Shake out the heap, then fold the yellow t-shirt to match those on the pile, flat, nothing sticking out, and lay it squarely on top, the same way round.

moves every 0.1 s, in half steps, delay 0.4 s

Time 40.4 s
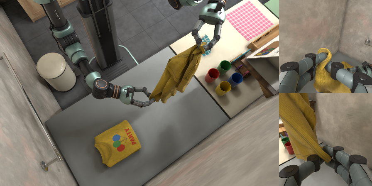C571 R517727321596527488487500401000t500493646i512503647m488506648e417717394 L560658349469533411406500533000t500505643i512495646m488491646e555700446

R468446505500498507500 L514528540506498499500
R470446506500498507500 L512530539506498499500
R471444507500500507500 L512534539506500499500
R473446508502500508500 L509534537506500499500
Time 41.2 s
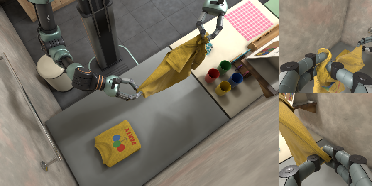C571 R503705322592538489488500401000t500494646i512503647m488506648e401714385 L568669366472540413405500530000t500505643i512495646m488491646e568697476

R485458512501500506500 L501532524506498499500
R488462511499498504500 L498530521
R491466511499498504500 L498528518503500499500
R493470510501500503500 L497524515503500499500
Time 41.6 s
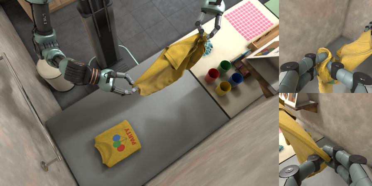C571 R498696324590543490489500401000t500494646i512503647m488506648e397711378 L570677372474543414404500529000t500505643i512495646m488491646e569693488

R493482507501500503500 L498514511
R495492504 L498504506501500498500
L498498503
hold
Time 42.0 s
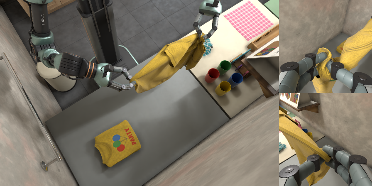C571 R496688326588546491490500401000t500494646i512503647m488506648e396708373 L570684376475546415404500528000t500505644i512495646m488491646e570691496

hold
hold
hold
hold
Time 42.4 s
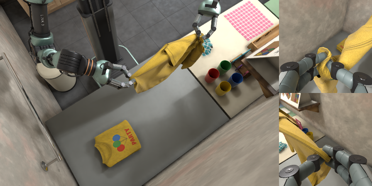C571 R496686327588547491490500401000t500494646i512503647m488506648e396707372 L570686377475547415404500528000t500505644i512495646m488491646e570690498

hold
hold
hold
hold
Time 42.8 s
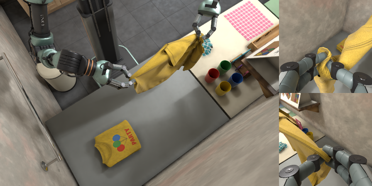C571 R496686327588547491490500401000t500494646i512503647m488506648e396707372 L570686377475547415404500528000t500505644i512495646m488491646e569690498

hold
hold
hold
hold
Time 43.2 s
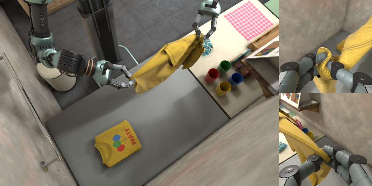C571 R496686327588547491490500401000t500494646i512503647m488506648e396707372 L570686377475547415404500528000t500505644i512495646m488491646e569690498

hold
hold
hold
hold
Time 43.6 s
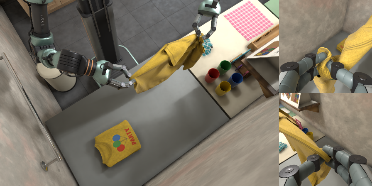C571 R496686327588547491490500401000t500494646i512503647m488506648e396707372 L570686377475547415404500528000t500505644i512495646m488491646e569690498

R518448473 L517450475
R536400445 L538402446
R550372425 L551372426t500490495i500509496m500510496
R546386427 L547384428t500492496i500508496m500509496
R528424458 L526424457
R501474496 L501474496
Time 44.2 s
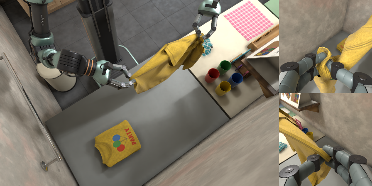C571 R497683326588547491489500401000t500494646i512503647m488506648e399707370 L571683376475547415404500528000t500505644i512494646m488491646e570691495

R472538539 L474538540t500490495i500509496m500510496
R454586566 L458586568498498499500t500492496i500508496m500509496
R448616576 L451616578t500490495i500509496m500510496
R453612567 L454612570t500488494i500511495m500512495
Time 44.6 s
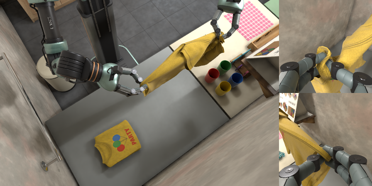C571 R507662311588548491490500401000t500494646i512503647m488506648e421696354 L580662361474547416404499529000t500505644i512495646m488491646e573690464

R471572541 L470572542t500485492i500513494m500514494
R493520507 L492520509t500483490i500515492m500516492
R519454467 L521454468t500480488i500517491m500518491
R539406437 L542406439t500485492i500513494m500514494
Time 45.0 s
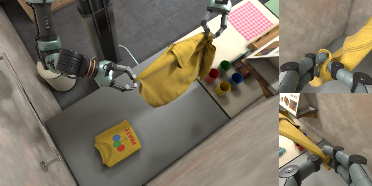C571 R499676322588547490489500401000t500494646i512503647m488506648e405705364 L574676372476547415404500527000t500505644i512495646m488491646e571692486

R549376427 L550378428t500491496i500508496m500509496
R543386435 L543388435t500492496
R523422465 L521422464
R497480501 L499478502
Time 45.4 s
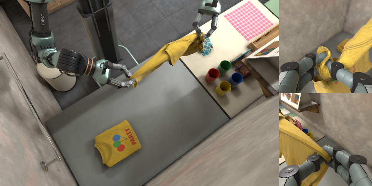C571 R497682326588547491489500401000t500494646i512503647m488506648e400707369 L571682375476547415404500527000t500505643i512495646m488492646e570692493

R472546539 L475544541t500490495i500509496
R455592564 L459592566t500491496i500508497
R449616574 L450616575t500490495i500509496
R454606566 L453606567t500487494i500511495m500512495
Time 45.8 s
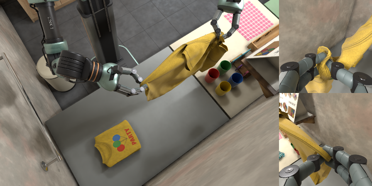C571 R506661312588547491490500401000t500494646i512503647m488506648e421696353 L580662361475547415404499528000t500505644i512495646m488492646e573690464

R472568539 L472568539t500485492i500513494m500514494
R494516506 L496518507t500482490i500515492m500516492
R521448464 L522448467t500480488i500518491m500518491
R540402436 L542402439t500485493i500513494m500514494
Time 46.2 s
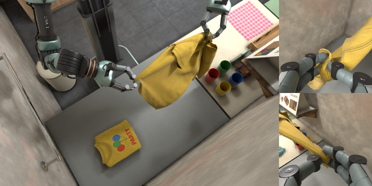C571 R499677322588547490489500401000t500494646i512503647m488506648e404705365 L573677372476547415404500527000t500505644i512495646m488492646e571692487

R550376425 L551376426t500491496i500509496m500509496
R542388437 L542388437
R520430470 L518430469
R494484506 L494484506
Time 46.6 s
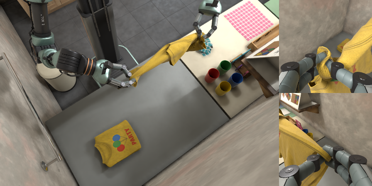C571 R497682325588547491489500401000t500494646i512503647m488506648e400706369 L571682375476547415404500527000t500505644i512495646m488492646e570692493

R469552544 L471550543t500490495m500510495
R454596566 L458596568m500510496
R449618574 L452618576t500489494i500511495m500511495
R455604564 L457604565t500486493i500513494m500513494
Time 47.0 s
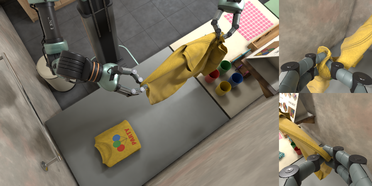C571 R506661311588547491490500401000t500494646i512503647m488506648e421696353 L580662361475547415404499528000t500505644i512495646m488492647e573690464

R474564536 L473562537t500484491i500515493m500515493
L491524511t500481489i500517491m500517491
Lt500480488i500518491m500518491
Lt500486493i500513494m500514494
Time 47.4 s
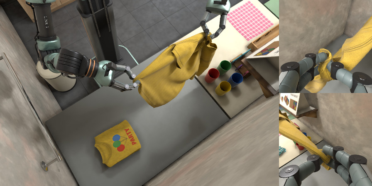C571 R499677323588547490489500401000t500494646i512503647m488506648e404705365 L573678373476547415404500527000t500505644i512495646m488492647e571692488

Lt500491496i500509496m500509496
hold
hold
hold
